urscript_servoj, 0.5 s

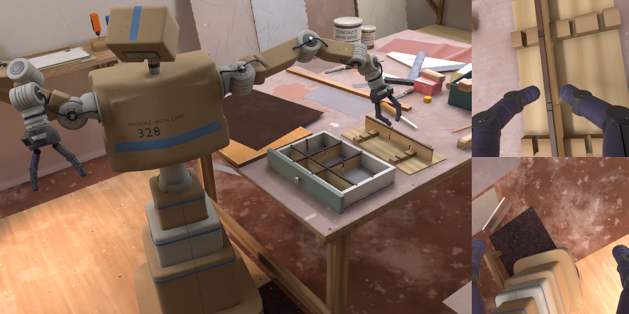R joints 16 123 30 143 -65 32 -84, 304 -353 303, 42 10 -90, -31 -92 -25, 126, tips 0 -74 146, 0 74 147. L joints 61 112 -101 50 -28 40 150, 101 853 114, 41 27 -87, 11 -96 -25, 20, tips 0 18 146, 0 -18 147. Torso joints 422. Base. Camera 1491 -166 981, -83 22 -52, 31 95 -8
servoj([0.2778, 2.1410, 0.5198, 2.4932, -1.1296, 0.5522, -1.4655]) # right
rq_move(0) # right
set_thumb([0.000, -0.074, 0.146]) # right
set_index([0.000, 0.074, 0.147]) # right
servoj([1.0717, 1.9562, -1.7599, 0.8813, -0.4922, 0.6928, 2.6216]) # left
rq_move(215) # left
set_thumb([0.000, 0.018, 0.146]) # left
set_index([0.000, -0.018, 0.147]) # left
set_torso([0.422])
set_base([0.000, 0.000, 0.0000])

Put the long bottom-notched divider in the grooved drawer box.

servoj([0.2770, 2.1421, 0.5203, 2.4939, -1.1293, 0.5513, -1.4646]) # right
servoj([1.2110, 1.9236, -1.8918, 0.7992, -0.4456, 0.6791, 2.6635]) # left
set_thumb([0.000, 0.019, 0.146]) # left
set_index([0.000, -0.018, 0.146]) # left
set_base([0.000, 0.000, -0.0001])
